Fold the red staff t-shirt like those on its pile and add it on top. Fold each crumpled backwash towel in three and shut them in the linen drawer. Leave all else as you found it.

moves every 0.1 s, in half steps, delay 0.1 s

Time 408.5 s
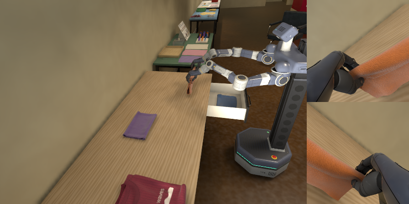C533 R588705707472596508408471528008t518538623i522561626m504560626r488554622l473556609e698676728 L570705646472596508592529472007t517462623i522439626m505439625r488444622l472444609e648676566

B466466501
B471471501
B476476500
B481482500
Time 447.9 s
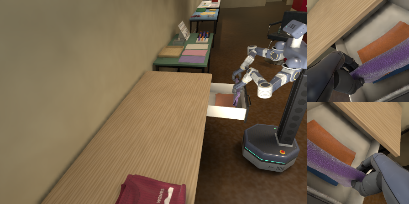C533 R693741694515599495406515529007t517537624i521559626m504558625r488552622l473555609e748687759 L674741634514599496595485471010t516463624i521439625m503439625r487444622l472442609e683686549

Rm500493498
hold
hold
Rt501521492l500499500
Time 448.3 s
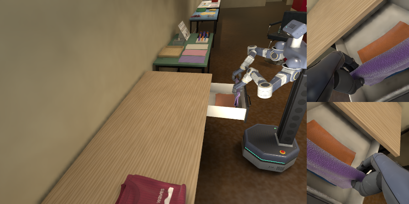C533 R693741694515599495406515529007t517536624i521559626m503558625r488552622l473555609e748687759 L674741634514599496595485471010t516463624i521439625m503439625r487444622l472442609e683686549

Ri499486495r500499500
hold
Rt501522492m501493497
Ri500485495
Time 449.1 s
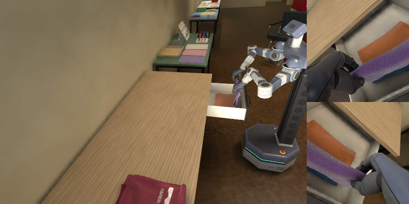C533 R693741694515599495406515529007t518537624i522559626m504558626r488552621l473553609e748687759 L674741634514599496595485471010t516463624i521439625m503439625r487444622l472442609e683686549

hold
Ri498485494
Rt500523491
hold
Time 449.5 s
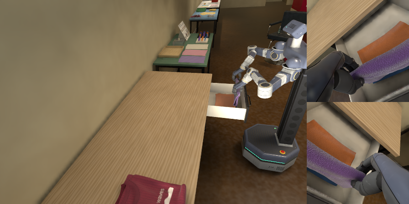C533 R693741694515599495406515529007t517537624i521559626m503558626r488551621l473553609e748687759 L674741634514599496595485471010t516463624i521439625m503439625r487444622l472442609e683686549

Ri500484494
hold
hold
hold
hold
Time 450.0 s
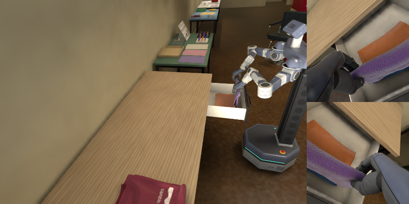C533 R693741694515599495406515529007t518537624i522559626m503558626r488551621l473553609e748687759 L674741634514599496595485471010t516463624i521439625m503439625r487444622l472442609e683686549

hold
hold
hold
hold
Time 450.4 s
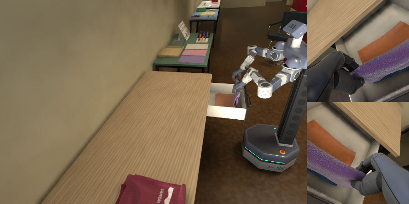C533 R693741694515599495406515529007t518537624i522559626m503558626r488551621l473553609e748687759 L674741634514599496595485471010t516463624i521439625m503439625r487444622l472442609e683686549

hold
hold
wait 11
R503514500500500497500 L502514501500500497500
R503530500499500494500e498508499 L502530501498500493500e499512502
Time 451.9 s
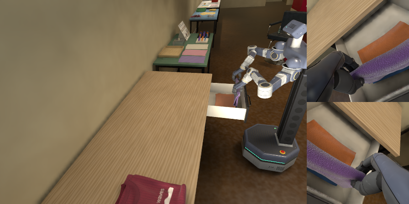C533 R693741694515599495406515529007t518537624i522559626m503558626r488551621l473553609e748687759 L674741634514599496595485471010t516463624i521439625m503439625r487444622l472442609e683686549

R500536500498500493500 L500536500498500493500e499512504
R500536500498500493500 L501536498499500494500e503516500
R503536500499500494500 L503536500499500494500e502518504
R500534500498500496500 L500534500499500494500e501514506
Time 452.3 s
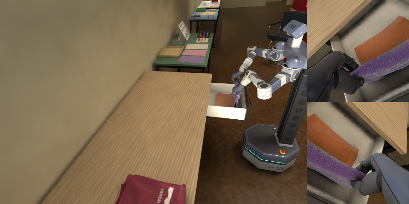C533 R693749694520598494406521529007t518537624i522559626m503558626r488551621l473553609e748690758 L674749634519598494594480471009t516463624i521439625m503439625r487444622l472442609e684690550

R490526503498500496500 L492526501498500493500
R482516507499500494500 L482516504498500493500
R480512507498500493500 L477512508499500494500
R478512506498500493500 L477512508499500494500
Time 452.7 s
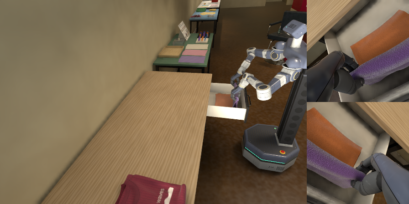C533 R691755695523597493407524529007t518536624i522559626m503557626r488551621l473553609e747692757 L672755634524597493593475472009t516463624i521439625m503439625r487444622l472442609e683692551

R478512506498500496500 L478512506499500494500
R478512506498500496500 L478512506499500494500
R477514508499500494500 L478514506498500496500
R474516508499500494500 L477516508498500496500
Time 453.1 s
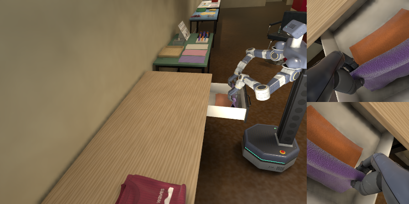C533 R686758696528596491408529528007t518536624i522559626m503557626r488551621l473553609e745694756 L667758636528596492591471472009t516463624i521439625m503439625r487444622l472442609e682693553

R474516508498500496500e484502491 L474518508498500496500
R475516507498500496500e484502491 L474516508498500496500
R477516508e486502492 L475516507498500496500
R477516508500500497500 L477516508500500497500
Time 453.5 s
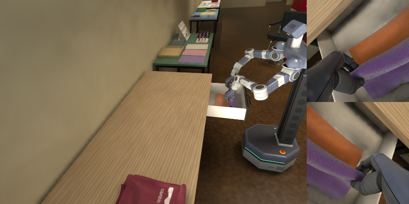C533 R680762698531594490410533528007t518536625i522558626m503557625r488551621l473553609e741695754 L661762638531595490590467472009t516463624i521439625m503439625r487444622l472442609e681695557

R477518508 L478516506501500498500e495504514
R478518506 L478516506t501479492e495502514
R481516506 L479516504
R482516507 L481518506
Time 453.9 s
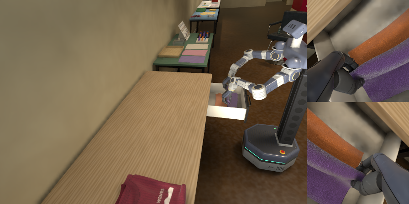C533 R674766700533594490410534528007t518536625i522558626m503557625r488551621l473553609e738696752 L656766639533594490590466472009t516463624i521439625m503439625r487444622l472442609e680696560

R481516506 L481518506r500501500
R480516507 L481516506m501507498l500501500
R481516506 L482516504
R485516504500500503500 L484516505500500503500
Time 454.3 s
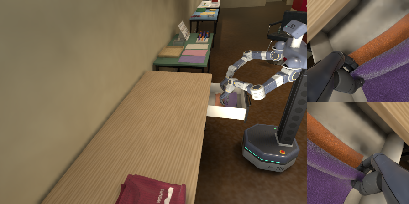C533 R670770701533594490410534528007t518536625i522558626m503557625r488551621l473553609e736698750 L651770641533594490590466472009t516463624i521439625m504439625r487444622l472442609e679698563

R486516505501500506500 L486514505501500506500
R486514505501500506500 L488512503501500506500
R493508502 L492508501502500504500
hold
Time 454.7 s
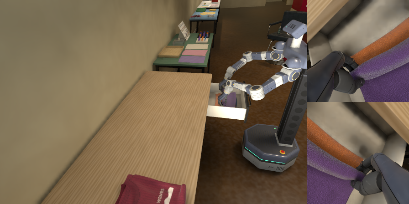C533 R666773703530595491409532528007t518536625i522558626m503557625r488551621l473553609e736700749 L647773642530595491591468472009t516463624i521439625m504439625r487444622l472443609e679700565

Li500513496
hold
hold
R500498500 Lt501478491
hold
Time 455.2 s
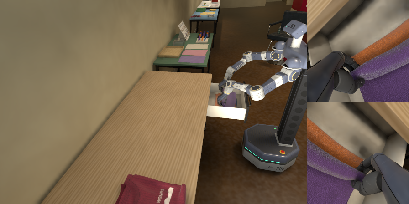C533 R666774703530595491409531528007t518536625i522558626m503557625r488551621l473553609e736700749 L647774642530595491591469472009t517463624i521440625m504439625r487444622l472443609e679700565

hold
hold
R500498500500500503500t500522491i498486495m501494497r499501500l500501501 L499498502500500503500t501480492i499511496m500506498l500499501
R497498500501500506500t498506497i499500499m501506500r499512502l498510502 L496498502501500506500t499496498i499499500m500495500r500489501l499490502
R496498502502500507500t497481501i499521501m500523501r499531502l497527502 L496498502502500504500t498520501i500480501m500483501r500472501l499476502
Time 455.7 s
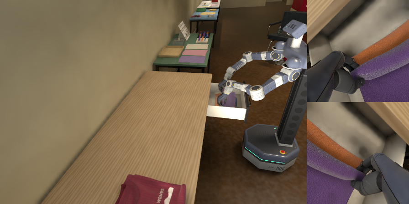C533 R665774703528595491409530528007t518536625i522559626m503557625r487551622l472554610e736700749 L646774642528596491591471472009t517464624i521439625m504439625r487444622l472442610e679700565

R494498501t497467500i499526500m500528501r500534501l498533499 L494498501502500504500t498534500i500472500m500471499r500468500l500468499
R494498501502500504500t498464500i499530499m500523500r501524499l501525498 L494498501502500507500t499536500i500471499m500474499r501478499l502477497
R494498501502500507500t500478499i500518498m501516499r501512498l502514497 L496498502502500507500t500521499i500484499m500484499r501487498l502487497
R496498502502500507500t500492499i500508499r501508498l503506498 L496498502501500506500i500495500m500495500r500494499l501494498
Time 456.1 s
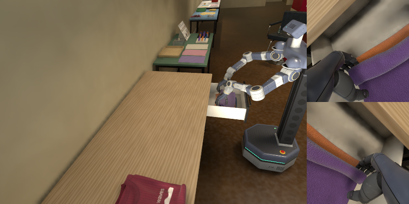C533 R664773703525597492408526528067t515505625i520588626m504586626r487585623l470587610e736700749 L645774643524597493592475471071t515496625i521410626m504410625r488413623l472411609e679700564

R496498502501500506500r500506499l502504499 L496498502501500506500t500500499e496492502
R496498502501500506500t500501500e497496500 L496498502501500506500t500499500i500501500e497494500
R494498501501500506500l500502500 L494498501502500507500
R496496499502500507500l500502499 L494498501
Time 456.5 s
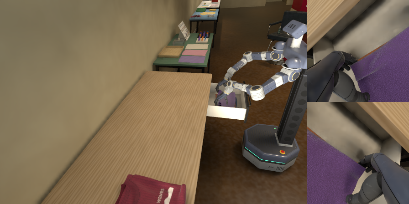C533 R662773704520598494407521529076t515501624i521592626m504592626r488592622l473592608e736700749 L643773643520598494593479471075t515498624i521408626m504408625r487408622l473407608e679699564

R497498500 L497498500502500504500
R496498502502500504500 L496498502502500507500
R494498501502500507500 L496498502502500507500
R494498501502500507500 L496498502501500506500
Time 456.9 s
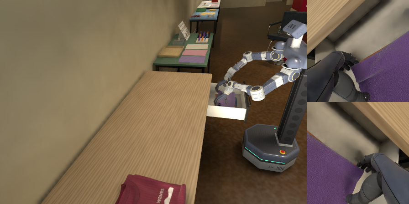C533 R660773704517598495406517529075t515502624i521592626m504592626r487592622l473591609e736700749 L642773644516599495594483471075t515498624i521408626m504408625r487408622l473407608e680700563

R496498502501500506500l499503499 L494498501501500506500
R496498502501500506500 L494498501501500506500
R496498502502500507500 L494498501502500507500
R496498502 L496498502
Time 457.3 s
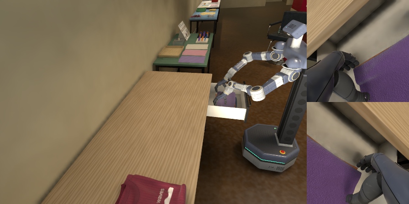C533 R659773705512599496405513529075t515502624i521592626m504592626r487592622l473593608e737701749 L640773644512599496595487471075t515498624i521408626m504408625r487408622l473407608e680701563

R496498502501500506500 L496498502502500504500
R494498501502500507500 L496498502502500507500
R496498502502500507500 L497498500502500507500
R496498499501500506500 L496498499501500506500
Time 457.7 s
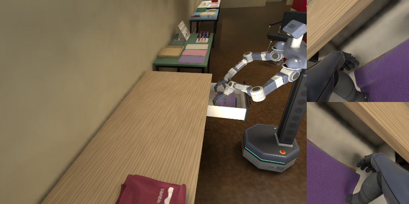C533 R657773705508600498405508529075t515502624i521592626m504592626r487592622l472593608e737702749 L639773645508600498595492470075t515498624i521408626m504408625r487408622l473407608e680701563

R496498502502500504500 L494498501501500506500
hold
hold
hold
R501488498500500503500 L503488500500500503500
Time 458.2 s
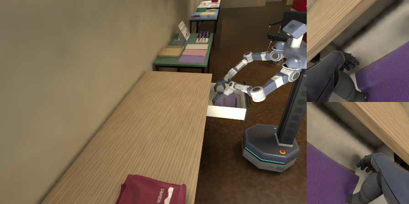C533 R656773706506600499405506529075t515502624i521592626m504592626r487592622l472593608e738702749 L638773645505600498595495470075t515498624i521408626m504408625r487408622l473407608e680702563

R501478498501500506500 L502478501502500504500
R501474498502500507500e501488506 L500474500502500507500e498486496
R501474498502500507500e499486504 L500474500502500507500
R500474500502500507500 L502474501502500507500
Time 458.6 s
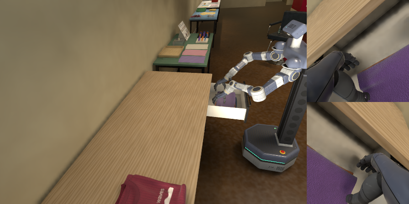C533 R656769705502600499404502529075t515502624i521592626m504592626r487592622l472593608e738701750 L637769645502600500595498470075t515498624i521408626m504408625r487408622l473407608e680700562

R501472498501500506500 L503472500501500506500
R504458498501500506500 L506456499501500506500
R508440499502500507500e504474511 L507438498502500507500
R510430497502500507500e503466512 L510432497502500507500
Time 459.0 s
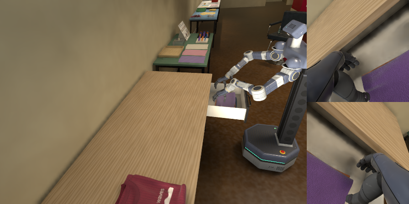C533 R656762705498600501404498529075t515502624i521592626m504592626r487592622l472593608e739698752 L637762645497600501595503470075t515498624i521408626m504408625r487408622l473407608e680698560

R511432496502500507500e504472511 L511432496502500507500
R510432497502500507500e506470512 L510432497502500507500
R511432498502500507500e504472508 L511432496502500507500
R517434500503500510500e512472511 L516434489503500510500
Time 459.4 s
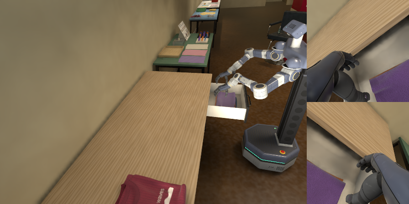C533 R658747705492600503405492529075t515502624i521592626m504592626r487592622l472593608e741691754 L639747645492600503595509470075t515498624i521408626m504408625r487408622l473407608e680692557

R525438503503500512500e521474516 L519438482502500511500
R531440505503500512500e527474517 L520440480503500512500
R531440505503500510500 L520440480504500511500
R528440506503500510500 L521440478503500510500e512470477
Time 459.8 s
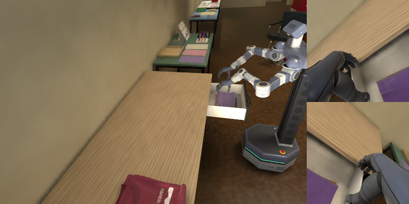C533 R662733706483598505406483529075t515502624i521592626m504592626r487592622l472593608e745685758 L642733641483598505594517471075t515498624i521408626m504408625r487408622l473407608e682686552

R525444506503500510500 L520444480503500510500e512470477
R516466505502500507500 L512466487502500507500
R507488500 L505488496
L500498500
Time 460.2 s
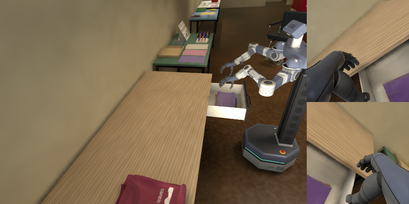C533 R667722707477597507407476529075t515502624i521592626m504592626r487592622l472593608e750681760 L646722638477597508593524471075t515498624i521408626m504408625r487408622l473407608e685681547

hold
hold
B494505500
B483514499
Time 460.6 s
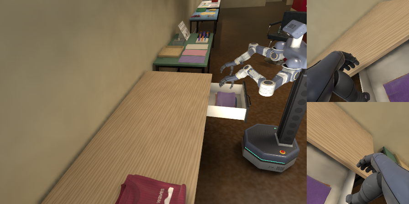C533 R667722707477597507407476529075t515502624i521592626m504592626r487592622l472593608e750681760 L645722638477597508593524471075t515498624i521408626m504408625r487408622l473407608e685681547

B472524499
B463531499
B457535499
B456537498
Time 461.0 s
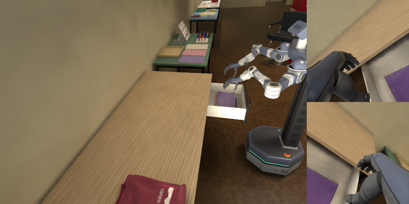C533 R675722696477597507407476529075t515502624i521592626m504592626r487592622l472593608e758681748 L653722626477597507593524471075t515498624i521408626m504408625r487408622l473407608e693681534

B458535498
B463530498
B471523499
B482515500
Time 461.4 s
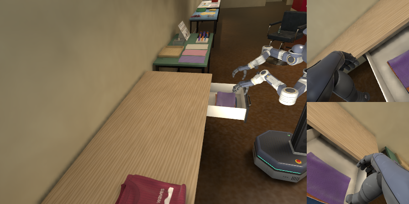C533 R689722675477597507407476529075t515502624i521592626m504592626r487592622l472593608e772681728 L667722606477597508592524471075t515498624i521408626m504408625r487408622l473407608e705681516

hold
hold
hold
hold
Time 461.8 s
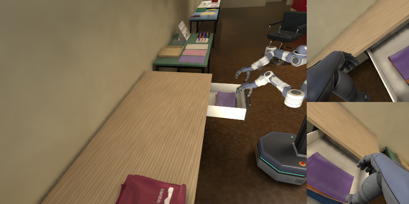C533 R692722671477597507407476529075t515502624i521592626m504592626r487592622l472593608e775681723 L670722602477597508592524471075t515498624i521408626m504408625r487408622l473407608e708681511

hold
hold
hold
hold
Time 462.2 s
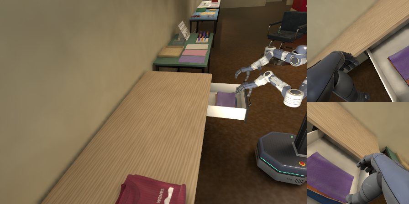C533 R692722671477597507407476529075t515502624i521592626m504592626r487592622l472593608e775681724 L670722602477597508592524471075t515498624i521408626m504408625r487408622l473407608e708681511

hold
hold
Re500510500
Re500540497
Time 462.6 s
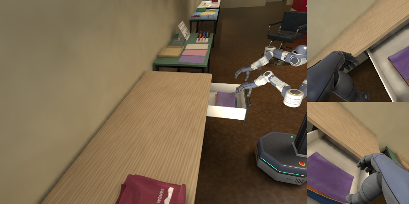C533 R692722671477597507407476529075t515502624i521592626m504592626r487592622l472593608e775681724 L670722602477597508592524471075t515498624i521408626m504408625r487408622l473407608e708681511

Re497574488
Re499586484
Re498588476
Re495586469
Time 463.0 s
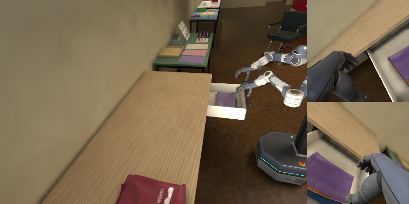C533 R692722671477597507407476529075t515502624i521592626m504592626r487592622l472593608e775694722 L670722602477597508592524471075t515498624i521408626m504408625r487408622l473407608e708681511

Re495580464
R501498498e494576461
Re493572455
Re493568452
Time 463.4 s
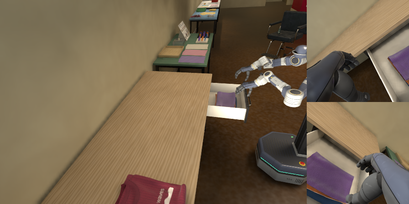C533 R692722671477597507407476529075t515502624i521592626m504592626r487592622l472593608e774712714 L670722602477597508592524471075t515498624i521408626m504408625r487408622l473407608e708681511

Re494562448
Re495558446
Re493552445
Re492548444
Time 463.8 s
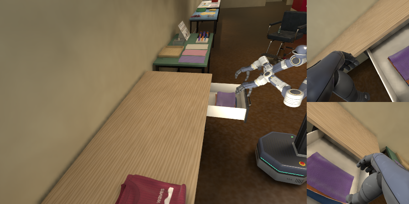C533 R692722671477597507407476529075t515502624i521592626m504592626r487592622l472593608e773726703 L670722602477597508592524471075t515498624i521408626m504408625r487408622l473407608e708681511

Re492542444
Re495536444
Re495532444
Rt500501500m500499500r500499500l500499500e493528445
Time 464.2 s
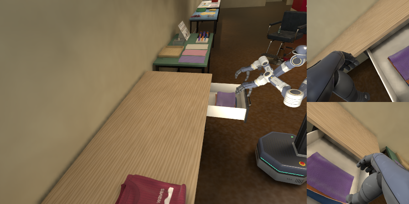C533 R692722671477597507407476529075t515502624i521592626m504592626r487592622l472593608e772736690 L670722602477597508592524471075t515498624i521408626m504408625r487408622l473407608e708681511

R519506494t500509500i500492500m500491500r500491500l500491501e507532448
R546516485t500512500i500489500m500488500r500488500l500488501e531536455
R564520478t500511500i500489500m500488500r500488500l500488500
R570520477t500510500i500489500m499488500r500488500l500489500
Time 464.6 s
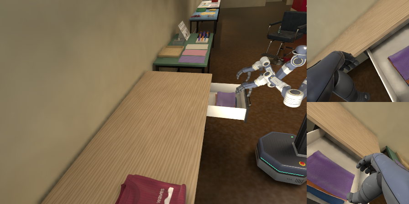C533 R696724669477597507407476529062t515509625i521586626m505585626r487585622l473584609e774743679 L669722602477597508592524471075t515498624i521408626m504408625r487408622l473407608e708681511

R568522479t500510500i500488500m499488500r500488500l500488500
R567522477t500509500i500488500m500487500r500488500l500487500
R567522477500498500500t500510500i500487500m500488500r500489500l500493500
R567524477t500510500i500494500m500494500r500495500l500495500
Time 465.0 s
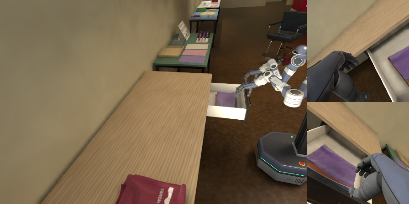C533 R711729664477597507408476530035t515520625i521571626m504570626r487570622l472570609e787750670 L670722602477597508592524471075t515498624i521408626m504408625r487408622l473407608e708681511

R561532478t500506500i500496500m500499500r500496500
R550544477t500506499i500495499m500497499
R544556478t500501500i500498500m500499500e634476383
R546560479t501508498i500495499m500496499
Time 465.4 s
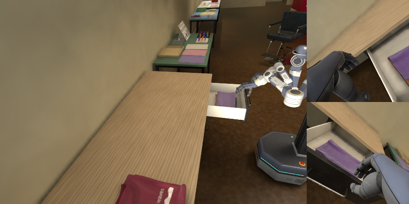C533 R723736659477597507407476529020t515529624i521564626m504564626r487563622l472565609e809752651 L670722602477597508592524471075t515498624i521408626m504408625r487408622l473407608e708681511

R548562479t500501500i501500500m501500500
R548562479m500501500
R538558483i500502500m500501500
R518554489
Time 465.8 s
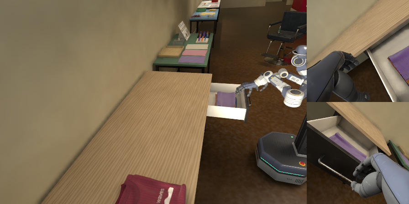C533 R733750655477597507407476528014t516533624i521561625m504562625r488563622l472565609e839738630 L670722602477597508592524471075t515498624i521408626m504408625r487408622l473407608e708681511

R505552494
R502550494
R502550494
R502550494
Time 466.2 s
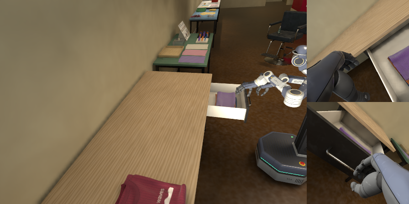C533 R736761653477597507407476528016t515532624i521562625m504562625r488563622l472565609e847731627 L669722602477597508592524471075t515498624i521408626m504408625r487408622l473407608e708681511

R502550494
R502550494
R498544496
R493534500
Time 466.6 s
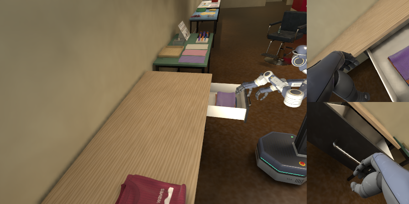C533 R736773651477597507407476528016t515532624i521562625m504562625r488563622l472565609e849730626 L670722602477597508592524471075t515498624i521408626m504408625r487408622l473407608e708681511

R490528500
R490528500
R490526500
R489526502
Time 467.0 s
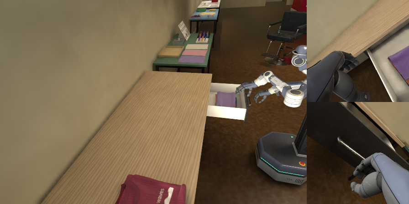C533 R733780651477597507407476528016t515532624i521562625m504562625r488563622l472565609e846732626 L670722602477597508592524471075t515498624i521408626m504408625r487408622l473407608e708681511

R490520500
hold
hold
hold
